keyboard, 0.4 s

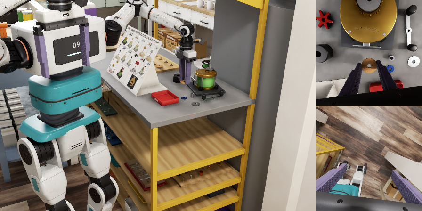R -263 337 976, 0 100 0, -67 0 -75, 128. L 141 660 1716, 0 100 1, 46 0 -89, 42. Base. Camera 727, 0 43 91, 100 -1 0

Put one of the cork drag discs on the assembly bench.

L> f34 x10
